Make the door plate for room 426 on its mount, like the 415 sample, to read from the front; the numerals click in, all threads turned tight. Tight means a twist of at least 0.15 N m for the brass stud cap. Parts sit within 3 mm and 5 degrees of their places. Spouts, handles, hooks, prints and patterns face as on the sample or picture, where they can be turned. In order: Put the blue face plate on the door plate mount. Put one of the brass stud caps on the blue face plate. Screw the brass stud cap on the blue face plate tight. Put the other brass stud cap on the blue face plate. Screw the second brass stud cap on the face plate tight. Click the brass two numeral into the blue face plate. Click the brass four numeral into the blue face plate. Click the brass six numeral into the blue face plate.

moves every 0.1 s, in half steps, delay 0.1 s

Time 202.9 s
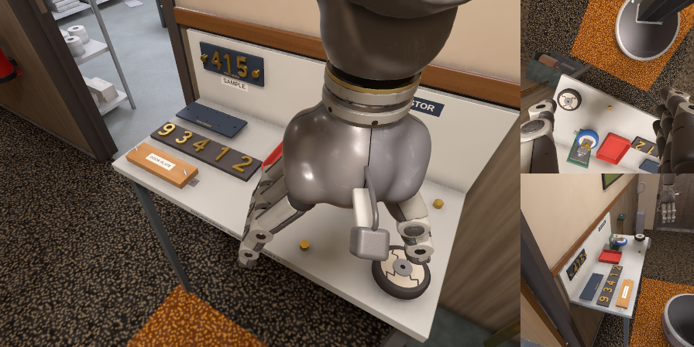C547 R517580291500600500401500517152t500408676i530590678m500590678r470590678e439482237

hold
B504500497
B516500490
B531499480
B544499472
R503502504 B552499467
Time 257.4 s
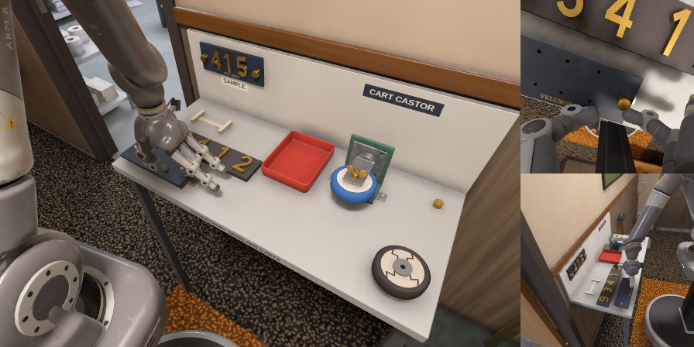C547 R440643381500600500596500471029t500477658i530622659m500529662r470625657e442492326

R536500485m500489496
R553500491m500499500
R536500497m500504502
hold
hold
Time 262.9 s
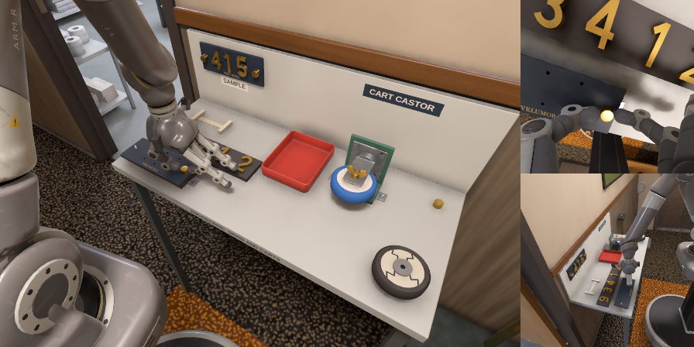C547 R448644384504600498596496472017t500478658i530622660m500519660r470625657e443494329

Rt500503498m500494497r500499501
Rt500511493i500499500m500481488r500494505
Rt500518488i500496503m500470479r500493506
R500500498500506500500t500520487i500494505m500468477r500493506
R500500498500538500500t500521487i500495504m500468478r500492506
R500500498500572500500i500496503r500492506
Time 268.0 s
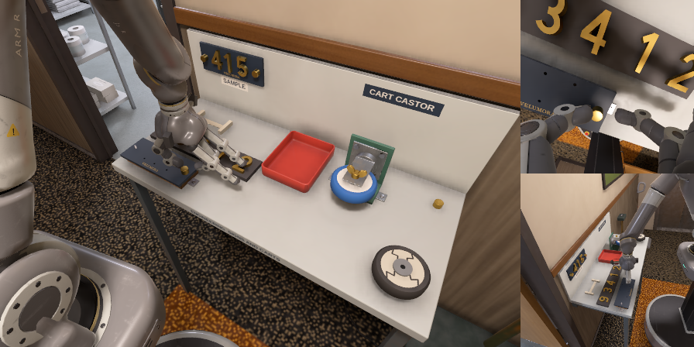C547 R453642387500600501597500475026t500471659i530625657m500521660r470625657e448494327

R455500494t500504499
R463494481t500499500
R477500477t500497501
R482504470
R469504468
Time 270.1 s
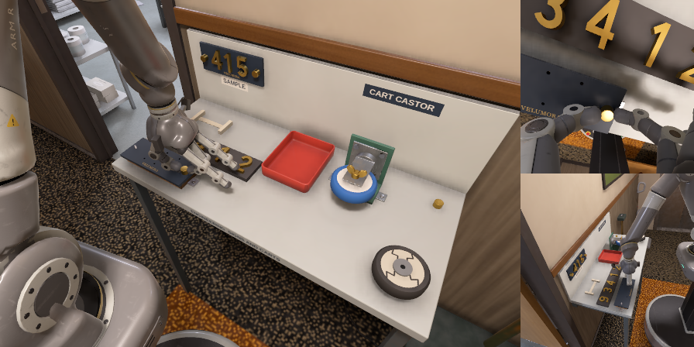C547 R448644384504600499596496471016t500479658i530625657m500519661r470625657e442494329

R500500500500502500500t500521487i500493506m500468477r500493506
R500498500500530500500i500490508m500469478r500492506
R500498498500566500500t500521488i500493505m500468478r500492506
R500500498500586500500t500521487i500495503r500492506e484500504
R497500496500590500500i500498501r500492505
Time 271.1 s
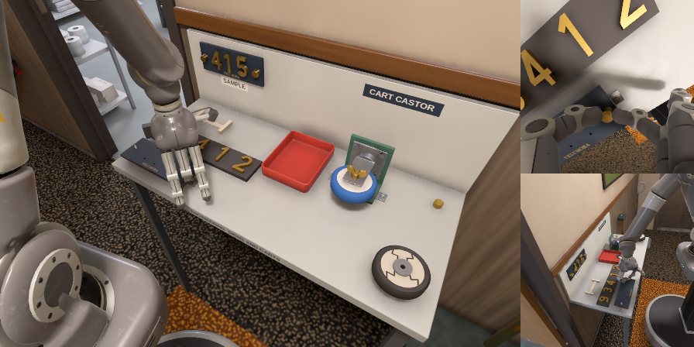C547 R449644384501600496528496404012t500481657i530603673m500517660r470604672e436494330

Rm500467476r500497501
R489506495500504498500
R489506495498520498500i500505497r500497501
R489506495498538500500r500496502
R487506496500534500500
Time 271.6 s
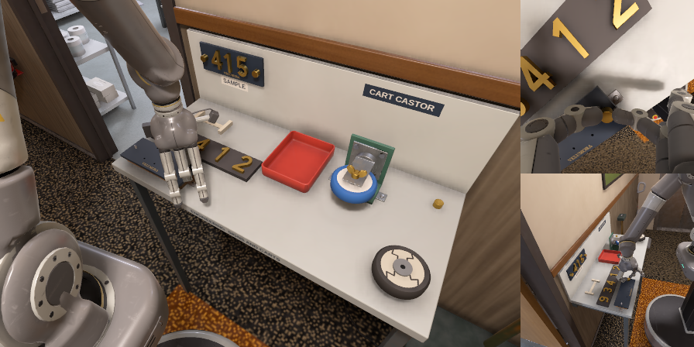C547 R449644384501600496521496402012t500481657i530604673m500517660r470598675e435494330

R486506498500516500500
hold
hold
R498500500
hold
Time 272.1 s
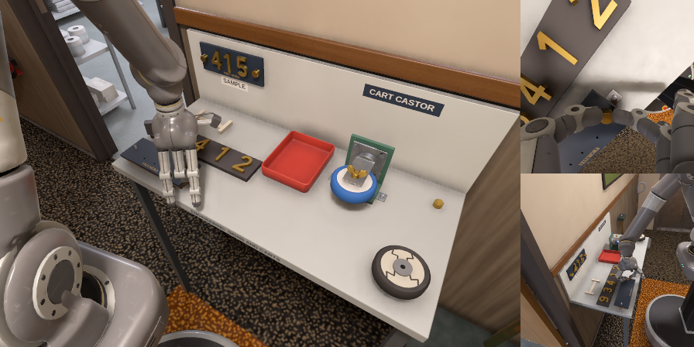C547 R449644383500600496506496400012t500482657i530608670m500517660r470595677e434494330

hold
hold
R500500500
hold
hold
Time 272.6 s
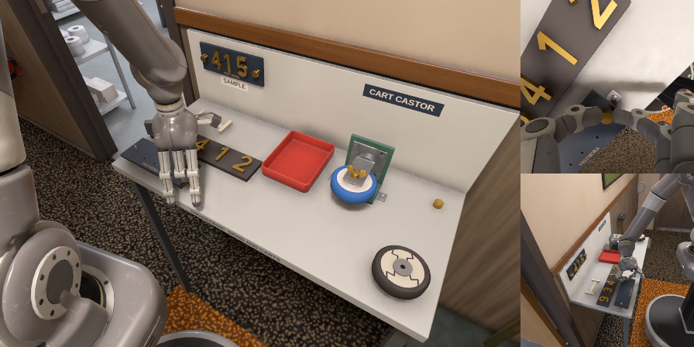C547 R450644383500600496506496400011t500482658i530608670m500516660r470595677e434494330

hold
Rt500517490m500473482
Rt500507496m500488494
Rt500499500m500501500
Rt500498500m500502500
Rt500496500m500504500
Rt500495500m500504500
Ri500501499r500502499
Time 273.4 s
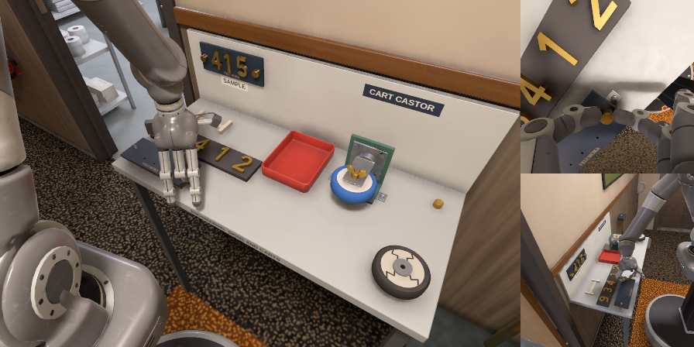C547 R450644383500600496506496400016t500479658i530608670m500519660r470595677e434494330

Rt500498500i500508494r500516491
R498500500500494500500i500507495r500519489
R492502499500460500500i500515489r500519488
R486504498500420500500i500511491r500515489
R490504497500400500500i500509493r500511491
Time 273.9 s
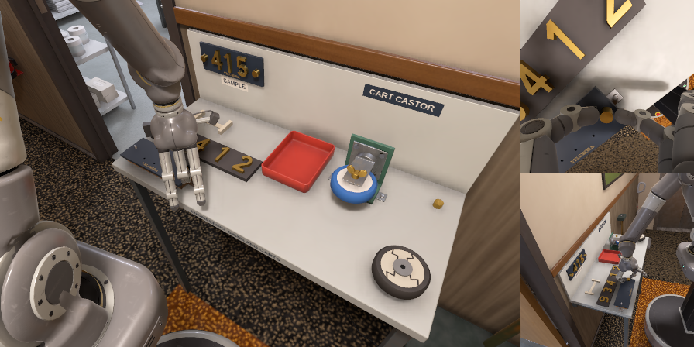C547 R448644383501600496527496404021t500476657i530616664m500521660r470614665e435494330

R496502499500400500500t500504500i500507494m500497500r500508493
R500500500500436500500t500505500m500495500r500505496
R500498500500478500500m500495500
Rt500502499m500496498
Rt500509494i500498502m500482489r500494505
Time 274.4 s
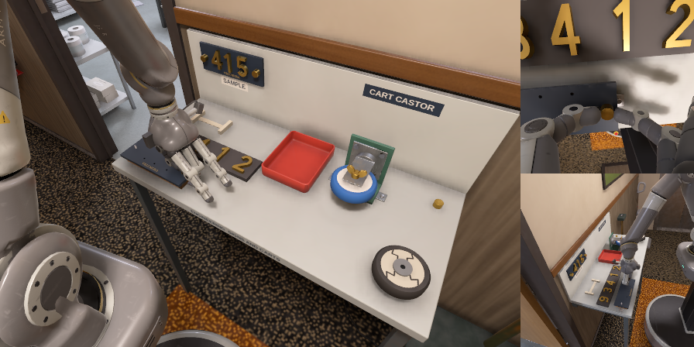C547 R447644383503600497576496435016t500479658i530624658m500519661r470625656e438494329

Rt500517489i500494505m500471480r500493506
R500500502500504500500t500520487i500491508m500468476r500493506
R500500502500530500500t500521488i500492507m500468478r500492506
R500498502500560500500i500492506r500492506
R500500502500576500500i500493505r500492506e488502504
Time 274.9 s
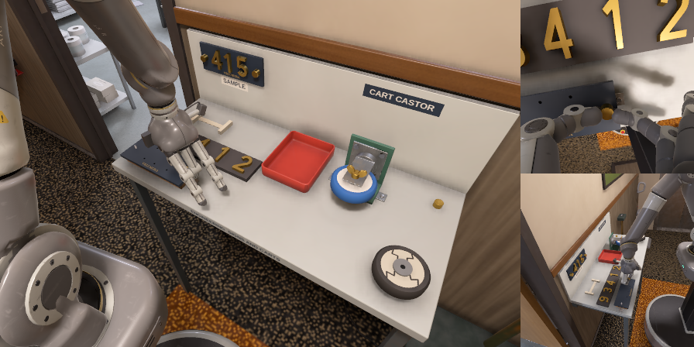C547 R447644383503600497565496424012t500481657i530616665m500517659r470615664e437494330

R500500502500576500500i500495504m500468478r500492505
R504502503500550500500t500520487r500492505
R504504503500522500500r500492505
Rr500492505
R504504501i500499500
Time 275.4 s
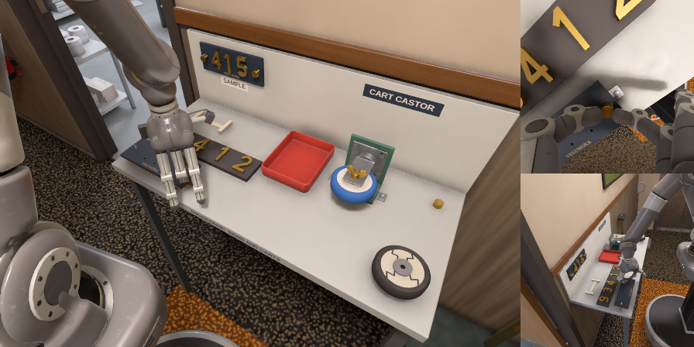C547 R447644383501600496526496404012t500481658i530608670m500517660r470604672e434494330

R504504501500504500500
R504504501500520500500i500497501r500499500
R504504501500540500500i500494503
R504504501498532500500i500493504
R502504502498514500500i500493504r500498501
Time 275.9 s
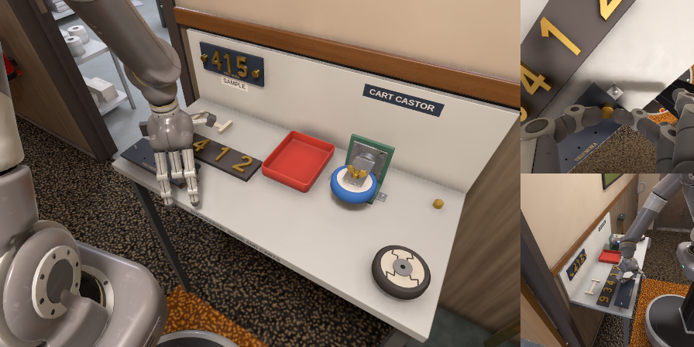C547 R447644383500600496509496400012t500481658i530603672m500517660r470599675e433494330

hold
hold
R500500500500500500500
hold
hold
hold
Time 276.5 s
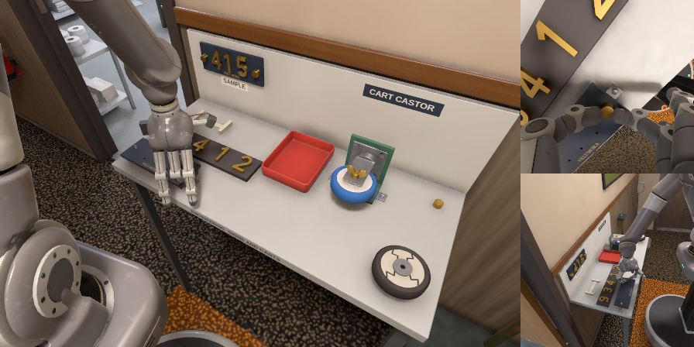C547 R447644383500600496507496400012t500481658i530598675m500517660r470596676e433494330

Rt500514491m500477486r500499500
Rt500503498m500494497r500499500
Rt500499500m500501500r500501500
Rt500497500m500502500r500501500
Rt500496500m500503500
Rt500494500i500503498m500505500r500503498
Rt500494500i500515491m500507500r500514491
Ri500520487m500505500r500520487
Rt500498500r500518488
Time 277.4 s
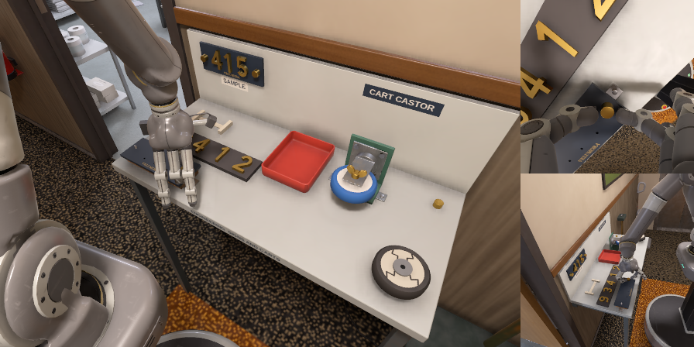C547 R447644383500600496507496400025t500474657i530606671m500524660r470605671e433494330

Ri500513490r500514490
Ri500509493r500509493
R502496500506500501500r500506495
R504490497508502501500t500501500i500503497
R510484497t500506498i500499501m500491496r500499501
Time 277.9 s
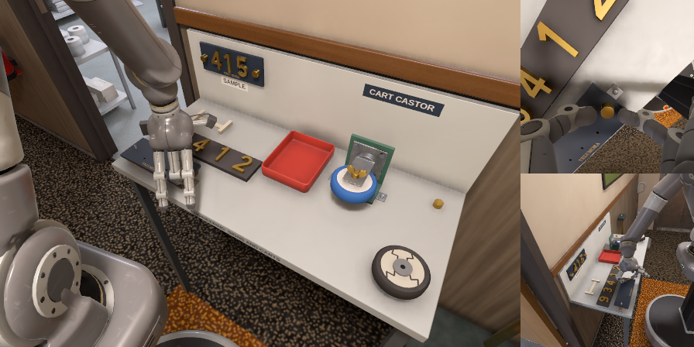C547 R447643383500600498507498400028t500473657i530624658m500525660r470623658e433494329

R520478497502500500500t500503500i500501499m500497500r500501499
R536462495t500507497i500497502m500489495r500498502
R551446491t500498501i500499501m500502502r500499500
R561432490500498498500t500502500i500501499m500496499r500499501
R567426489499498496500t500498502i500505496m500505503r500502498
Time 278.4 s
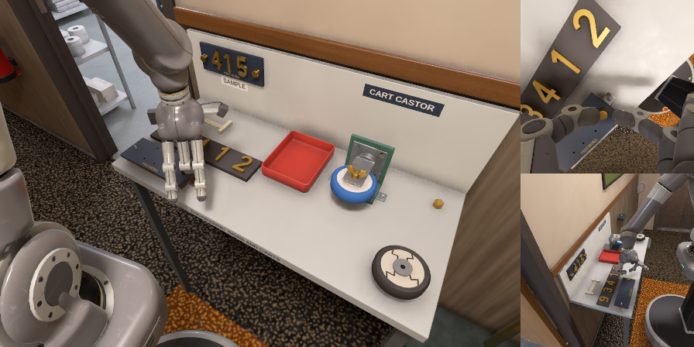C547 R456633381500600500506500400017t500477656i530620661m500518658r470622659e436489321

R571424488499498496500i500504496m500503502r500503498
R573424488499498496500
R571424488499498496500
R573426490499498496500
R581436487499498496500
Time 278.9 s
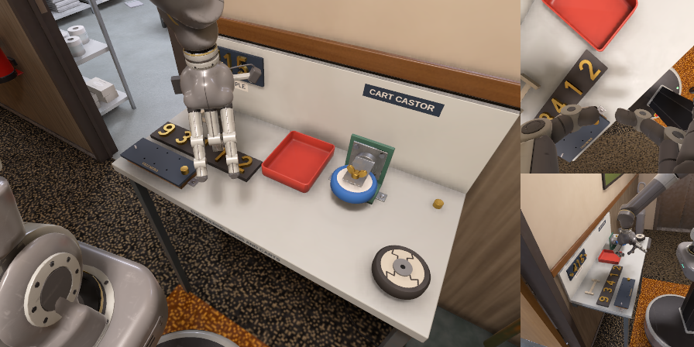C547 R476612378504600501509501400021t500477658i530624657m500521660r470625657e438484307

R589450486499498496500
R595468485499498496500
R601484484499498494500
R603496484
R605500484499500496500
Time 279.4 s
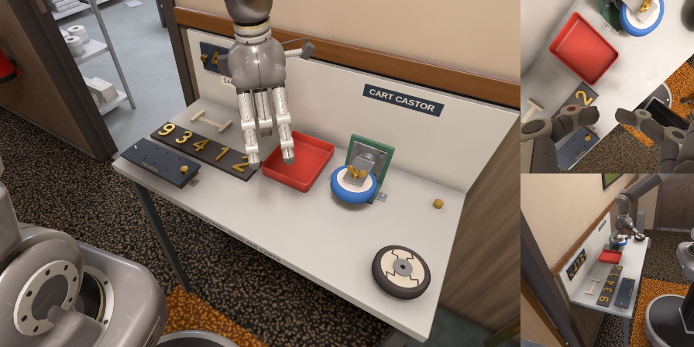C547 R501602373507600501511500401021t500477658i530625657m500521660r470625657e442484305

R605500484501498496500
R603500484501498494500
R603500482501498494500
R603500482501498496500
R605500482501498496500
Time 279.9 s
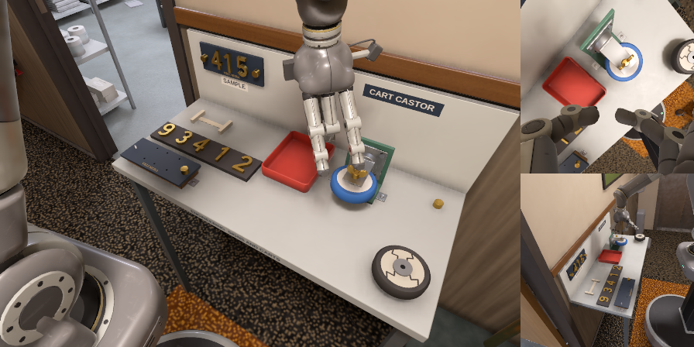C547 R530602368510599501513500401021t500477658i530625657m500521660r470625657e452488313

R605502484501498494500
R603506484
R601514483501498494500e559530518
R597530483e561534516
R589546486501498494500e561540520
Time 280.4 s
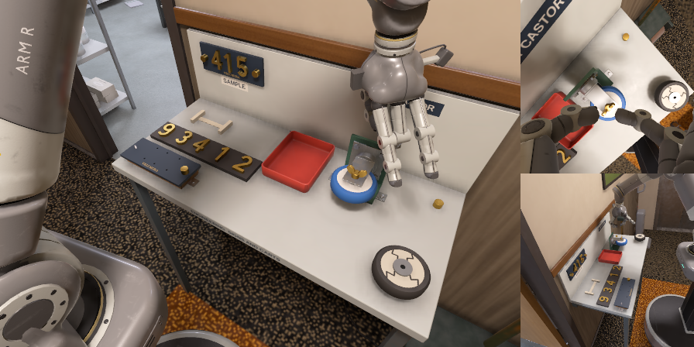C547 R559604363514599502515500401021t500477658i530625657m500521660r470625657e467495319

R579564489
R573574490501498494500
R571576488503498494500
R571576488
R571576488501500496500
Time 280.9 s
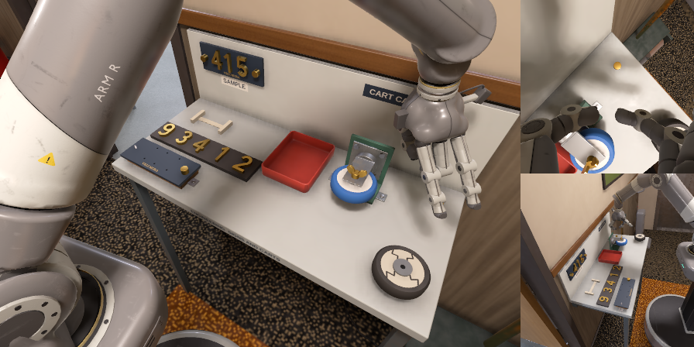C547 R580622359517599503516500401021t500477658i530625657m500521660r470625657e484509325

R569576491501498496500
R559566492501498496500
R548554494
R532536496
R518520498
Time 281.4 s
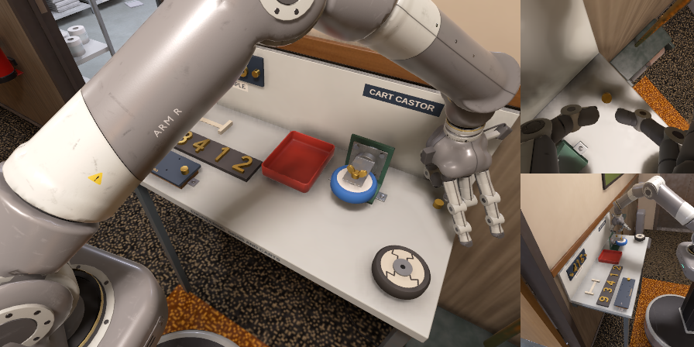C547 R597640356519598503517500402021t500477658i530625657m500521660r470625657e499526326

R508508499
hold
R498500502
hold
hold
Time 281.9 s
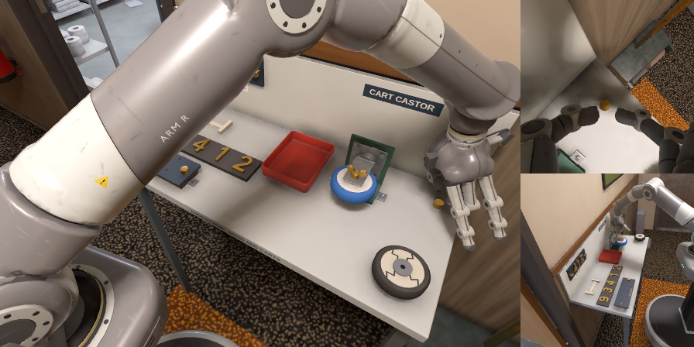C547 R598642356519598503517500401021t500477658i530625657m500521660r470625657e501528326

R498508502
R498518502
R499528504
R499530504
R498524502
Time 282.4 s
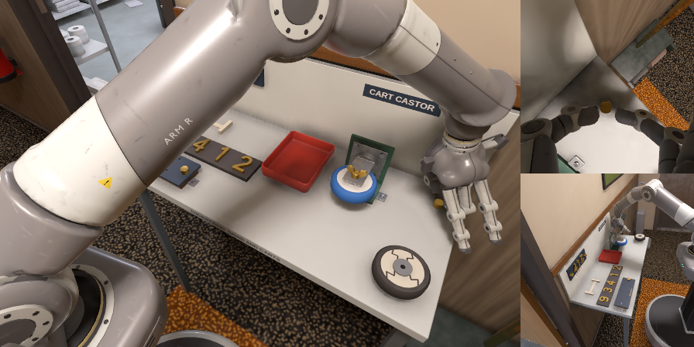C547 R598646356519598503517500402021t500477658i530625657m500521660r470625657e502530327

R500516500
hold
R500502500
Rt500505500m500496500
Rt500506500m500495500
Rm500495500
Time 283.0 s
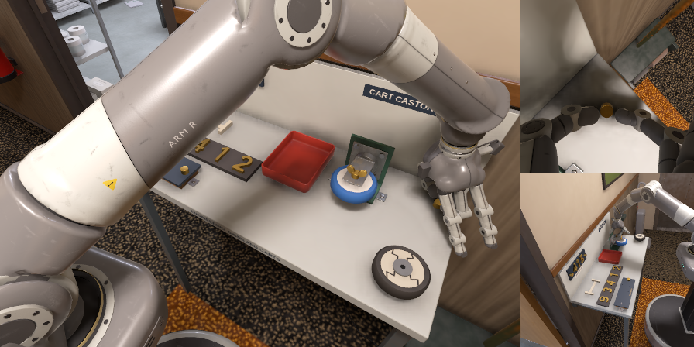C547 R598649356519598503517500401020t500477658i530625657m500521660r470625657e503532328

Rt500504500m500495500
Rt500498500m500499500
Rt500500499i500498502m500497498r500499501
Rt500502497i500494505m500494496r500496504
Rt500505497i500493506m500491496r500491507
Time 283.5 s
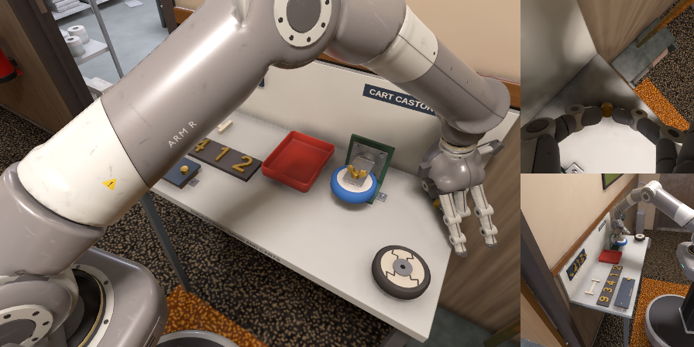C547 R598649356519598503517500401012t500481658i530625657m500516660r470625657e503532328

Ri500492506m500492497r500491507
Rt500505498i500492506r500492506
Ri500492506m500492496r500492506
Ri500492505r500492505
Ri500492505r500492505
